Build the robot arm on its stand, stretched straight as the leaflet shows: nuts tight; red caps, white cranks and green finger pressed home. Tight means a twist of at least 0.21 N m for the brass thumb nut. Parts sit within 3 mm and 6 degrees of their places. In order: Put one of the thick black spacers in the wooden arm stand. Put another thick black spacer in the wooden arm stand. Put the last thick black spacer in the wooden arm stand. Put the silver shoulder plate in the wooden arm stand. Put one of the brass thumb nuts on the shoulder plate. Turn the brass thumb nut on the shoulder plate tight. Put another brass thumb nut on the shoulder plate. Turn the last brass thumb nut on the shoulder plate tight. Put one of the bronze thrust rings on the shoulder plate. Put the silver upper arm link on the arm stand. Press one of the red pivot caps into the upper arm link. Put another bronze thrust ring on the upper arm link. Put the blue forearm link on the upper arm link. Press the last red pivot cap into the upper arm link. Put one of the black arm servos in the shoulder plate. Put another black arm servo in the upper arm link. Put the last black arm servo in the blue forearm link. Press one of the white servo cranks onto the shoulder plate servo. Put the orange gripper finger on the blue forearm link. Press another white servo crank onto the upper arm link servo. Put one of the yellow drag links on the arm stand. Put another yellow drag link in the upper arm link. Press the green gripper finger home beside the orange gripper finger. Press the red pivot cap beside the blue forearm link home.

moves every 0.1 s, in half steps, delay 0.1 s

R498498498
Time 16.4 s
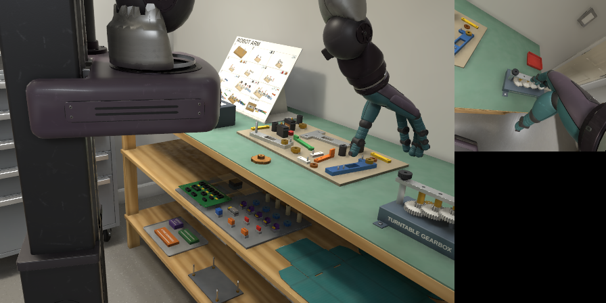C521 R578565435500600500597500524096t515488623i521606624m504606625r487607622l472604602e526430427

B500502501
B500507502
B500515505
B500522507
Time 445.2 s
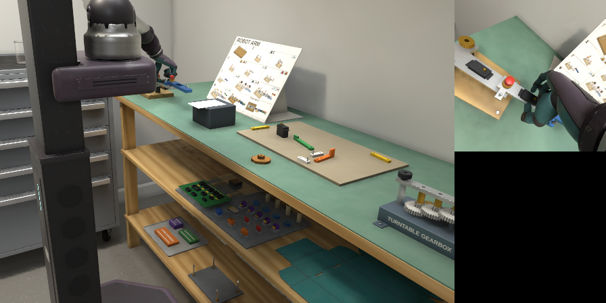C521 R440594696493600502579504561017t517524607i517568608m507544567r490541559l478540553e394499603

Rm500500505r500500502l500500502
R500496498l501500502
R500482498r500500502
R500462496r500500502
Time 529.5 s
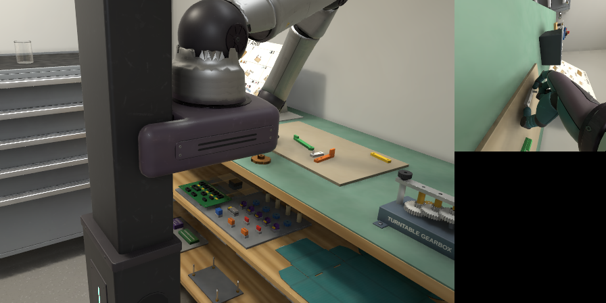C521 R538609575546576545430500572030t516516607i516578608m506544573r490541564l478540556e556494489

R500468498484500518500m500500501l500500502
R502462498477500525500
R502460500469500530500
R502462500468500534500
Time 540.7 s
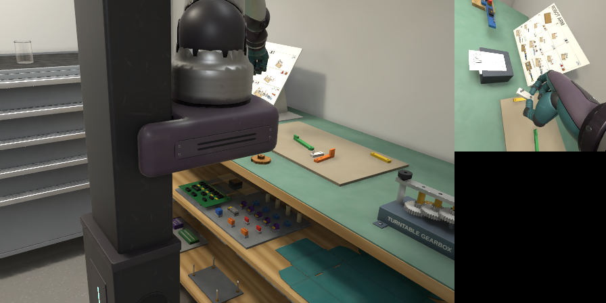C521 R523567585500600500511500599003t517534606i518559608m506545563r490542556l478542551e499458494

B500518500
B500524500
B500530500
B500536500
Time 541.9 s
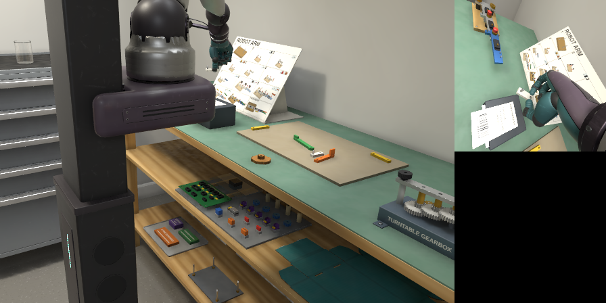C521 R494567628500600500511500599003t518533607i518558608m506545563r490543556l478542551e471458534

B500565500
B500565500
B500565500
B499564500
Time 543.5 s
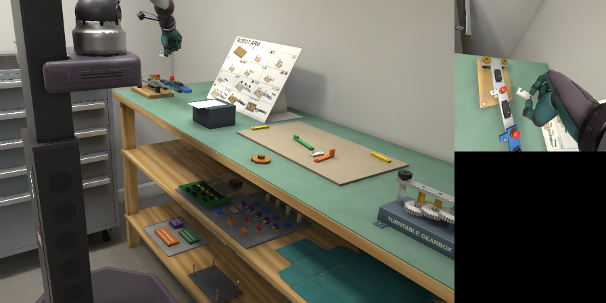C521 R443567703500600500511500599003t518533607i518558608m506545563r490543556l478542551e419458611

B500509500
hold
hold
hold
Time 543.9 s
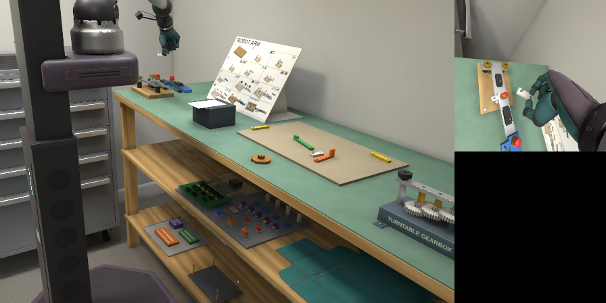C521 R441567705500600500511500599003t518533607i518558608m506545563r490543556l478542551e417458615

R498498498
hold
hold
hold
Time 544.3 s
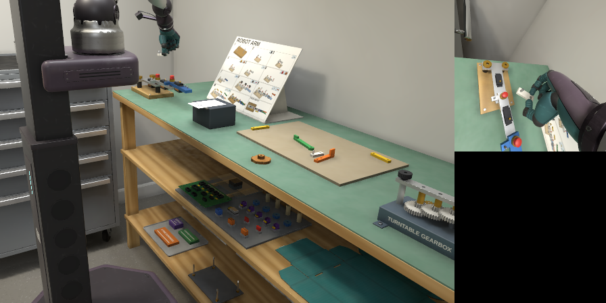C521 R441567705500600500511500599003t518533607i518558608m506545563r490543556l478542551e416458615

R491498505500490500500
R480498515500478502500t499504499
R469498524500466502500
R463498531502458502500
R460496533502454504500
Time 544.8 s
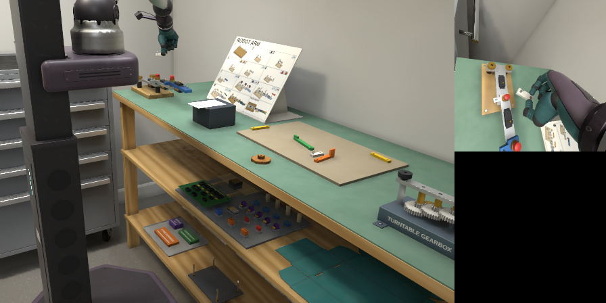C521 R438567708500600500502500600004t517533607i518558608m506545563r490543556l478542551e419459615

R456498533502452504500
R456500535502452504500
R456508535502450504500
R456526535502450504500
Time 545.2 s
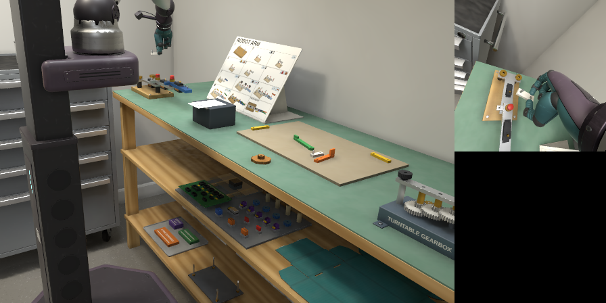C521 R431567714498600500475499597004t517533607i518558608m506545563r490543556l478542551e426463618

R458548533502454504500
R469580526502464504500e522586546
R480604516502476504500
R489608505
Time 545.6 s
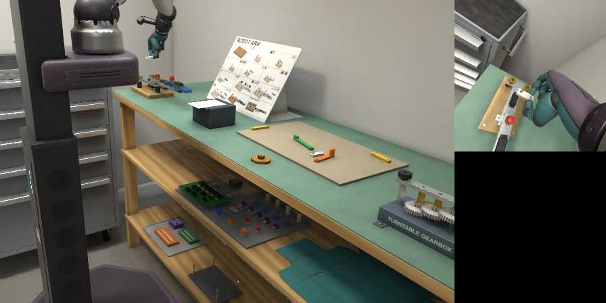C521 R425574720497600500451498587004t517533607i518558608m506545563r490543556l478542551e430474624

R496594498
R498560496502500502500
R500532496
hold
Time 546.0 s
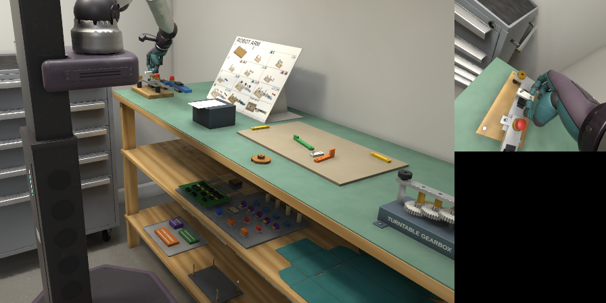C521 R423590721495600500447497584004t517533607i518558608m506545563r490543556l478542551e433485629

hold
R500498498
hold
R500500498
R500506498498502500500
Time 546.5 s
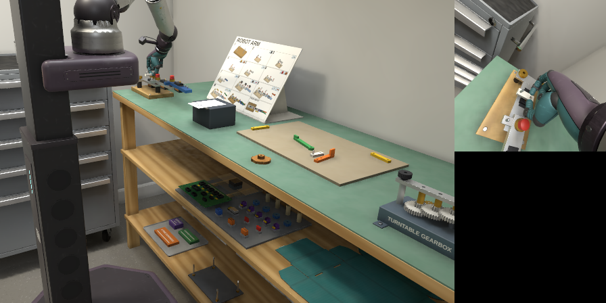C521 R423592721495600501447496585004t517533607i518558608m506545563r490543556l478542551e434487630

R500508498
R500510498
R498508496
R500508496
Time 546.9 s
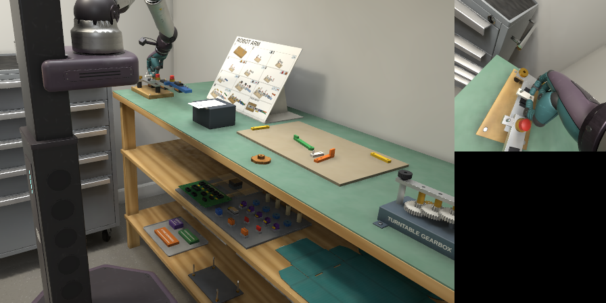C521 R423593721495600500448497585004t517533607i518558608m506545563r490543556l478542551e434488630

R500508496
R500508496
R500506496
hold
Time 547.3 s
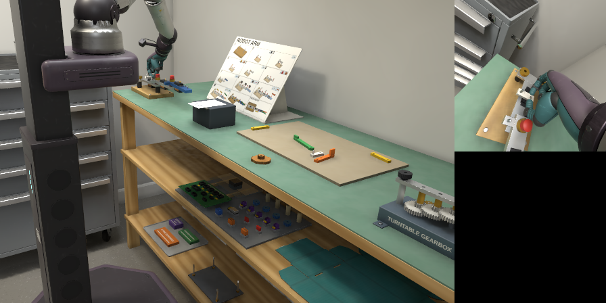C521 R423594721495600500448497585003t517533607i518558608m506545563r490543556l478542551e434489630

hold
hold
R502502496
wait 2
R500500498
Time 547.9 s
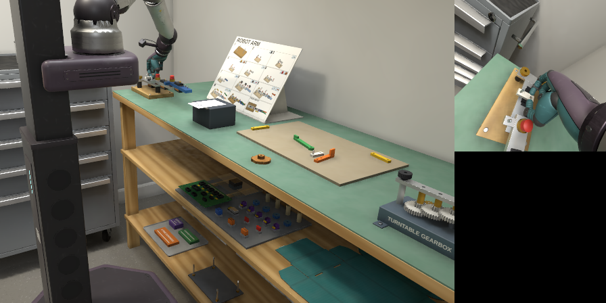C521 R423595721495600500447498585003t517533607i518558608m506545563r490543556l478542551e434489631

hold
R498500496
R499500494
hold
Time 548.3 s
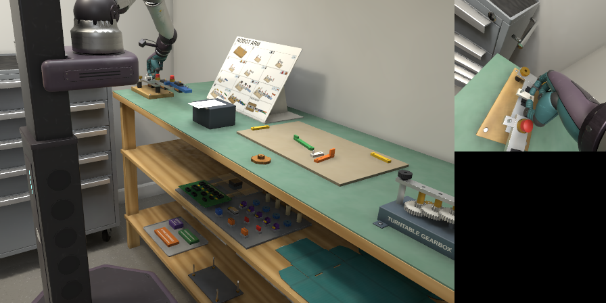C521 R423595721495600500447498585003t517533607i518558608m506545563r490543556l478542551e433489631

R501500494
hold
R504500496
hold
R502500496
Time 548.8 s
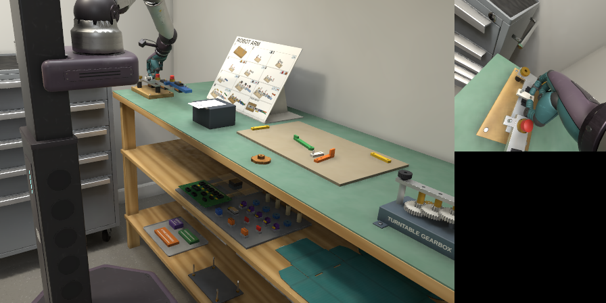C521 R423595721495600500447498585003t516534607i518558608m506545563r490543556l478542551e434489631

hold
hold
Rt501502499i501497498
Rt501500500i500499500
Rt500498500i500502500
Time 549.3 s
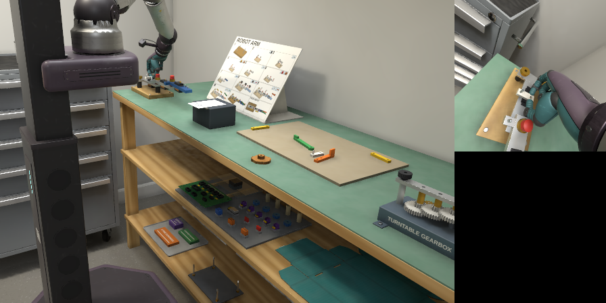C521 R423595721495600500447498585003t517534607i518558608m506545563r490543556l478542551e434489631

Rt500496500i500504500
Ri500503499
hold
R501498494t500496501
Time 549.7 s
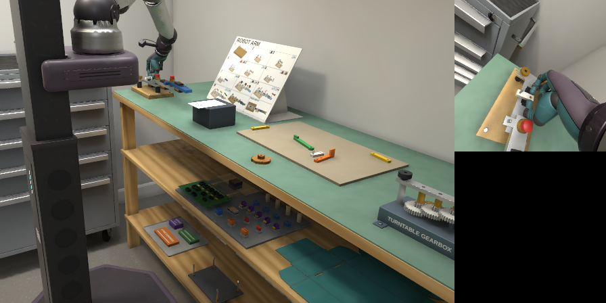C521 R423595721495600500447498585006t517532606i518562608m506545563r490543556l478542551e434489631

R501496494
R501490494t500496501
R502482496t500495501
R502480496
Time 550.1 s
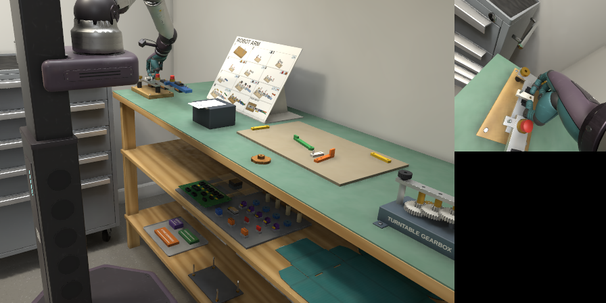C521 R423595721495600500447498585007t516532606i518562608m506545563r490543556l478542551e434489630

hold
Rt500496501
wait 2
R503496494501502494500t501502500i500495500m500498511r500497510l501497509
R503496494501502490500t501503500
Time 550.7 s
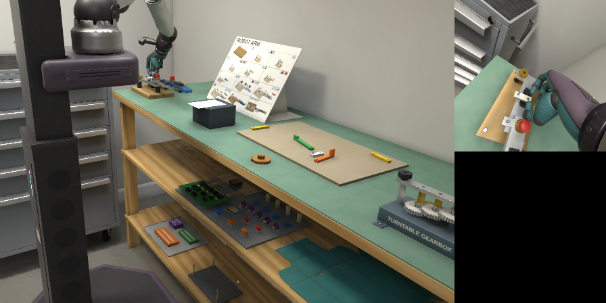C521 R423593721495600500447497585009t516530607i518562608m506545563r490543556l478542551e434487630

R503496494501500490500t501503500i501495500
R502498496t500503500
R502500498t500503500
R500504498t500503500
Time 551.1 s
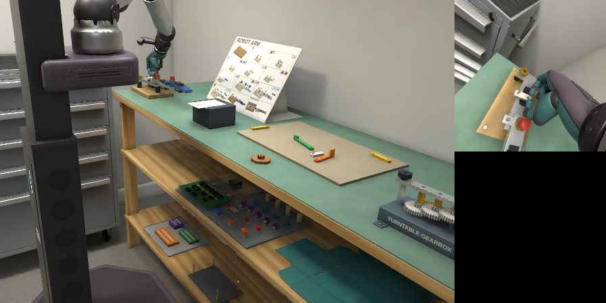C521 R424593720499600500448500585001t517534607i519557608m506543574r490540566l479539559e432486630

R500506498t500499500
R500508496t501501498i500497498m500500499r500500499l500501499
R500506496t500502500i499500500m500500501r500500501l500501500
Rt500502499i500498499m500501500r500500499
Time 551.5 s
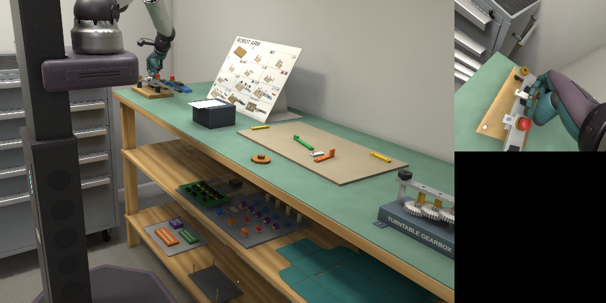C521 R424594721500600500447500585000t517535606i519556607m506543574r490540566l479539559e432487630

Rt501505498i501496499m500500498r500500497l500500498
Rt501507496i501494497m500500497l501500497
Rm500500497r500500497
R498500498i500497499m500500497r500500497l501501498
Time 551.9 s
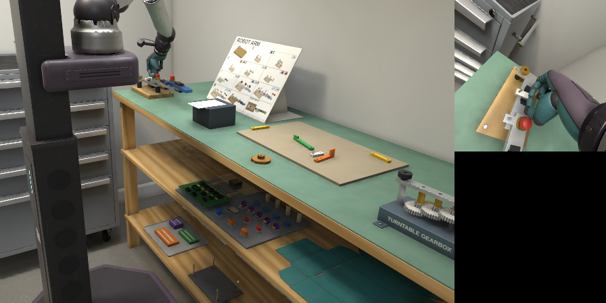C521 R424594720500600500447500585000t518538605i520552605m506543572r490540563l479539557e432487630

R498500500500504500500t500503499i500500501m500500497l501500498
R498498498500508500500t500502500i500501502m500500497r500500497l500500498
R498498498500512500500t500501500i499502502m500500497r500501498l500500498
R498500498500514500500m500501498l500501499
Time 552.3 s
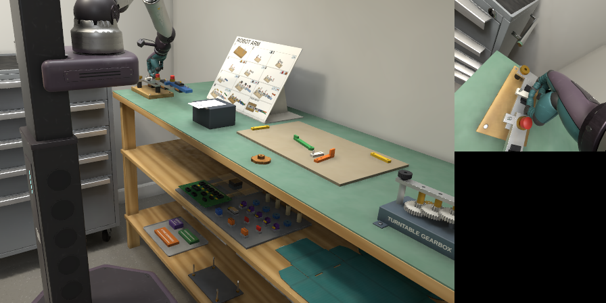C521 R424594720500600500449500586000t518538605i520550605m507543568r490540560l479540555e432487630

R498500498500512500500m500500501r500501501
R498500498500508500500m500500502r500500502l500500502
Rt500501500m500500503r500500503
Ri500502502m500500503l500499502
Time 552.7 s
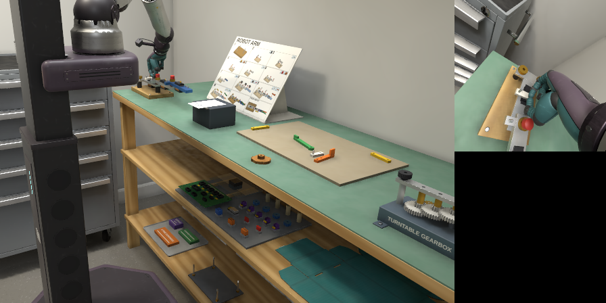C521 R424594720500600500454500589000t518537606i520551606m507544568r490541560l479541554e431486630

Rr500500502l500499502
Rm500500502
Rr500500502
R498504496m500500501l501500501
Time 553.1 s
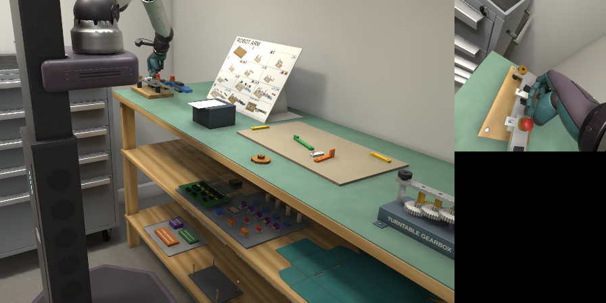C521 R424594721500600500455500589000t518537606i520551606m507544571r490541563l478539557e431486630

R498508496t500501500m500500501
R498514496
R498520496i499502502
R498520496
R498522496
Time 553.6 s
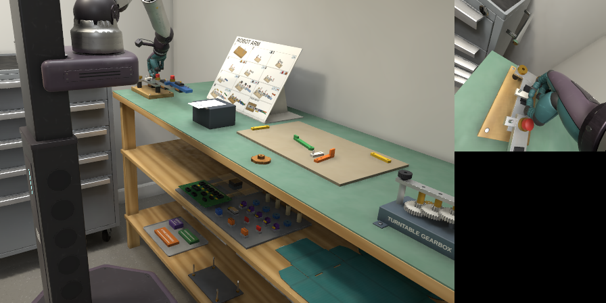C521 R424594721500600501455499589000t518537606i520551606m507544572r490541564l479539558e431486630

hold
R498520496
R498514496
R500508496
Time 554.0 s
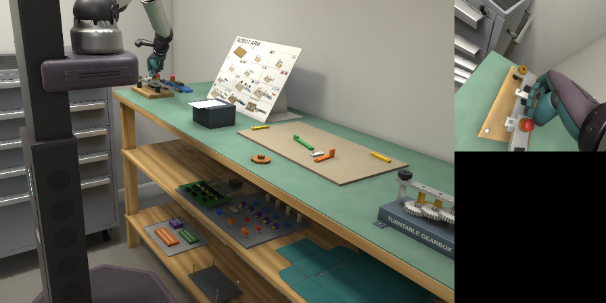C521 R424595721500600500455500589000t517536606i520550605m507544572r490541564l479539558e430487630

R500502496
R500496496
R498488496
R498480496
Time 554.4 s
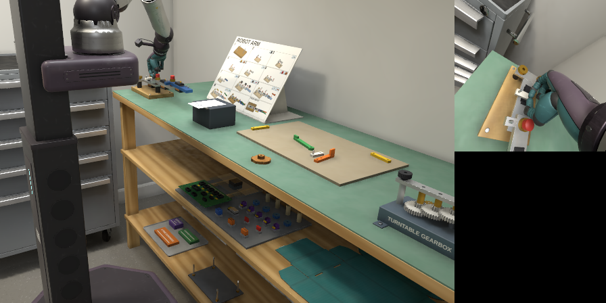C521 R424594721500600500455500589000t517537607i520551606m507544572r490541564l479539558e430486630

R498480496m499500501
hold
R500492496i500503500m500500502r500500502l500500502
hold
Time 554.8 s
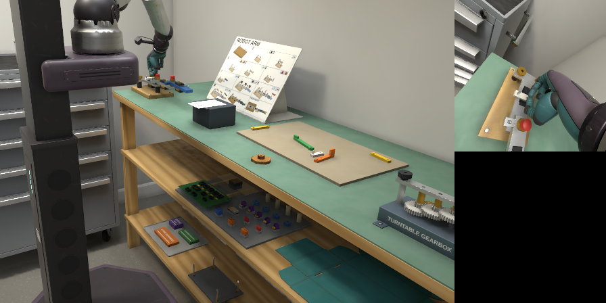C521 R424592721500600500455500589000t518538606i519553608m506544573r490541564l479539558e430484629

Rm500500501r500499501
hold
R500490496t500491500i499509500
R500476496
R500450496e481472490
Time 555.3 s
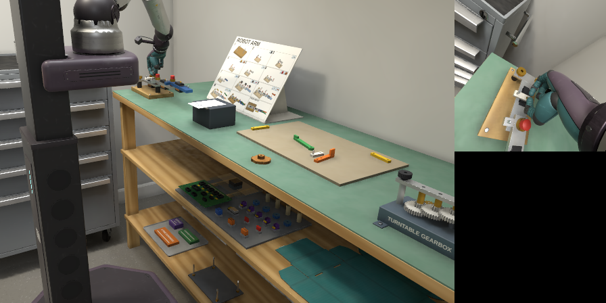C521 R424592721500600500455500589000t518536606i519558608m506544574r490540566l479539560e430484629

R500422498i499503500
R505398489
R515386476
R535398452500498500500
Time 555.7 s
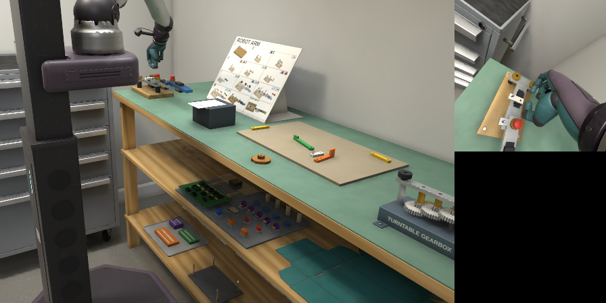C521 R424581720500600500455500589010t518529606i518565608m506544574r490540566l479539560e428477627

R556426427500496500500
R571456405e546434444
R580480394498494500500e554444443
R582490392498494500500e556454443
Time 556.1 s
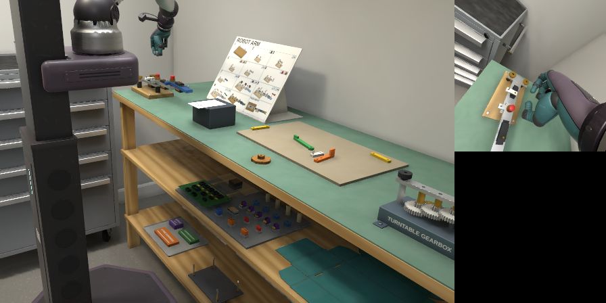C521 R431568711500600501454499589010t518529606i517565608m506544574r490540566l479539560e432464618

R584496389498494500500e560462443
R584498389500494500500e558466443
R586498389500494500500
R584498389500494500500
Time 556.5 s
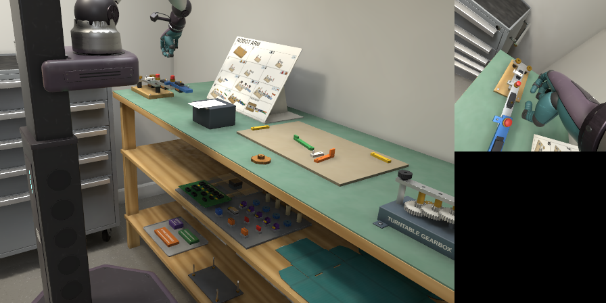C521 R445567693500600500451500587010t518529606i517565608m506544574r490540566l479539560e441457608

R584498389500494500500
R584498389500494500500
R584500389498494500500e538484449
R584498389498494500500e535486452
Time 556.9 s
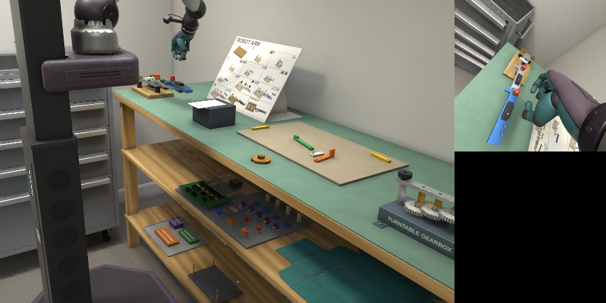C521 R459567676500600501448500586010t518529606i517565608m506544574r490540566l479539560e450452598

R584500389498494500500e533490454
R576498396500494500500e531492456
R566498412
R547498436500496500500
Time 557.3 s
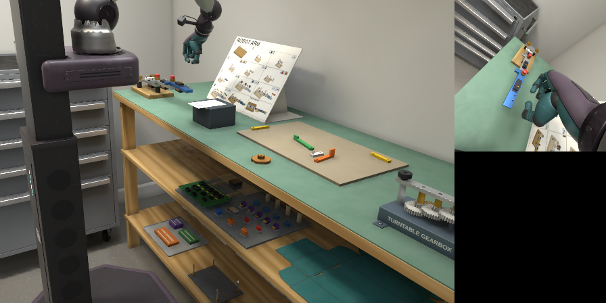C521 R473567659500600500446500584010t518529606i517565608m506544574r490540566l479539560e456450589

R528500462
hold
hold
hold
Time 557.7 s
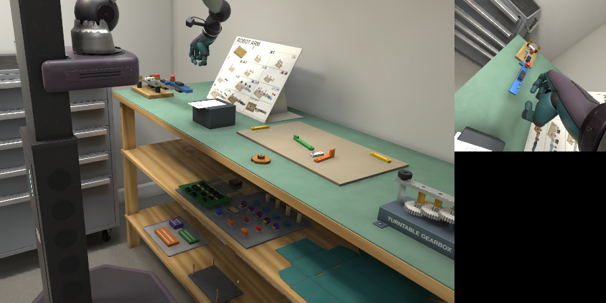C521 R478567651500600500444500583010t518529606i517565608m506544574r490540566l479539560e458450586

hold
B500497500
B500488500
B500476500
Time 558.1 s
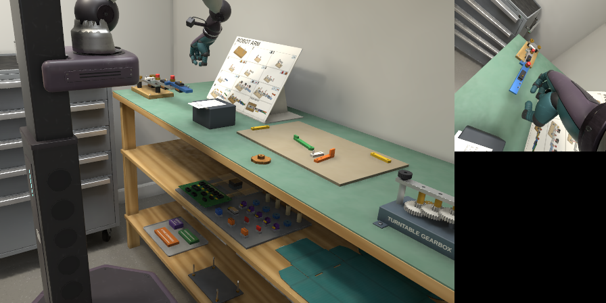C521 R479567650500600500444500583010t518529606i517565608m506544574r490540566l479539560e458450586

B500464500
B500453500
B501445501
B501439501
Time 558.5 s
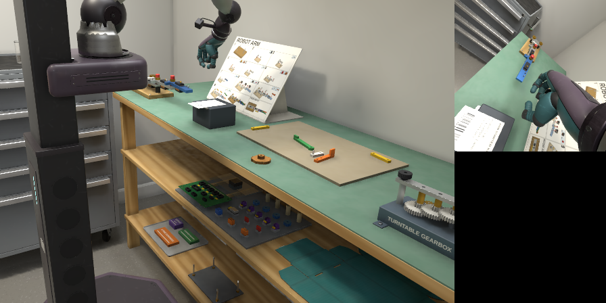C521 R489567636500600500444500583010t518529606i517565608m506544574r490540566l479539560e466450574

B500437500
B500437500
B500439500
B500443500
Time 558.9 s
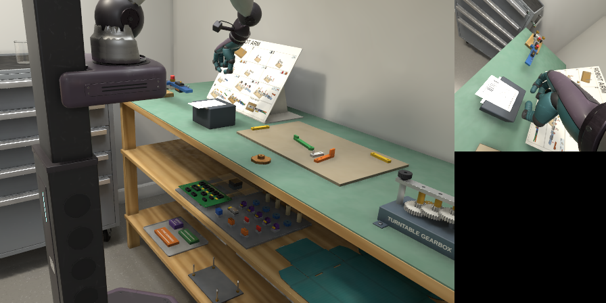C521 R504567614500600500444500583010t518529606i517565608m506544574r490540566l479539560e481450552

B500451500
B500461501
B500472501
B500485500
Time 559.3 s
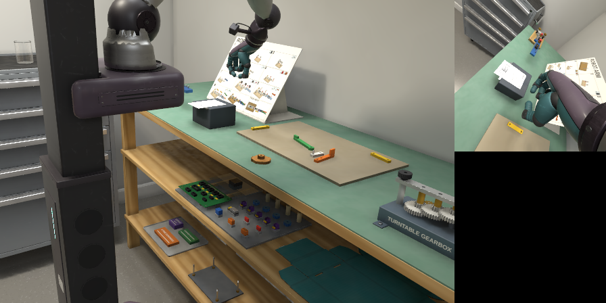C521 R515567597500600500444500583010t518529606i517565608m506544574r490540566l479539560e494450534

hold
hold
R517500476500498500500 B500500500
R542498443
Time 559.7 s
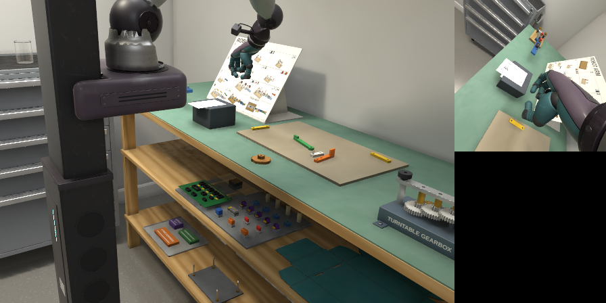C521 R516567596500600500444500583010t518529606i517565608m506544574r490540566l479539560e496450531

R568498409500496500500
R580498394500494500500
R585498387500494500500e534506462
R589500383500494500500e536510464
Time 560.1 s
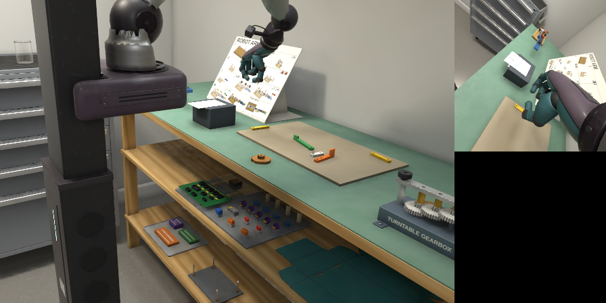C521 R527567582500600500442500581010t518529606i517565608m506544574r490540566l479539560e500450526

R591500383500494500500
R591500381500494500500
R593498382500494500500
R591500381498494500500
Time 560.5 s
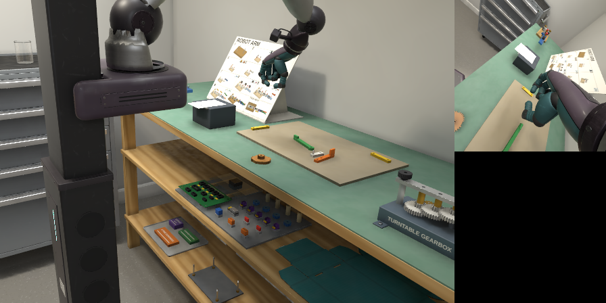C521 R542567563500600501439500579010t518529606i517565608m506544574r490540566l479539560e506451519

R591500381498494500500
R591500383498494500500e546534464
R589506383500494500500e550542466
R587516385500494500500
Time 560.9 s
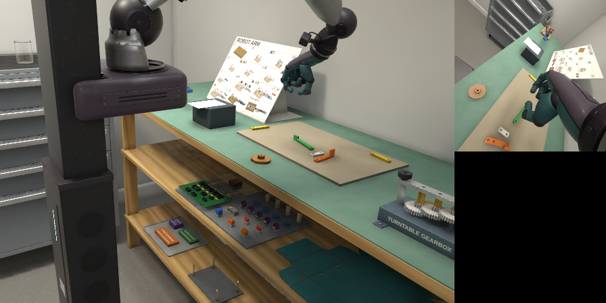C521 R557567544500600500437500577010t518529606i517565608m506544574r490540566l479539560e513455512

R577546398500494500500
R561578418
R538612447
R519628472
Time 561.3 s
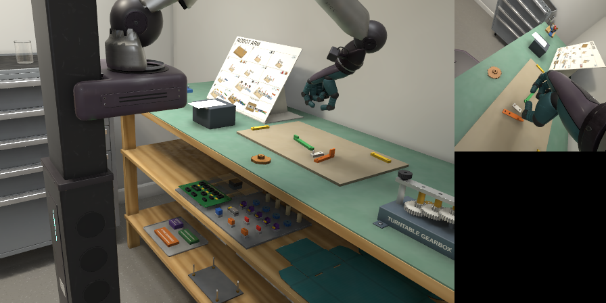C521 R569575529500600500434499575010t518529606i517565608m506544574r490540566l479539560e522465506

R507622487e547582503
R500600496
R498564498
hold
